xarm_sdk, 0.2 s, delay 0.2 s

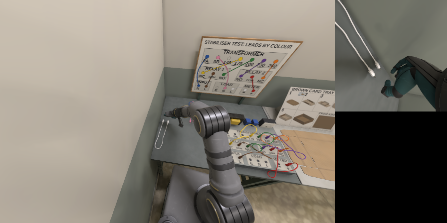R 511 290 89, 42 -2 -91, 2 100 -1, 13, tips 14 21 90, 14 57 92, 5 37 62. Base. Camera 14 180 765, 62 17 -77, 26 -97 0
arm.set_servo_cartesian([511.0, 289.6, 89.2, -179.5, 24.6, 178.9])
arm.set_gripper_position(138)
arm.move_thumb(14.4, 21.3, 90.1)
arm.move_index(14.3, 57.3, 91.7)
arm.move_middle(5.3, 36.6, 62.0)
base.move(0.0, 0.0, 0.0)

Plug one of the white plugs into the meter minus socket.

arm.set_servo_cartesian([512.7, 307.3, 49.4, -180.1, 23.8, 179.9])
arm.set_gripper_position(139)
arm.move_thumb(13.6, 21.1, 90.5)
arm.move_index(14.3, 57.1, 91.6)
arm.move_middle(5.3, 36.6, 62.2)
base.move(-0.1, 0.0, 0.0)
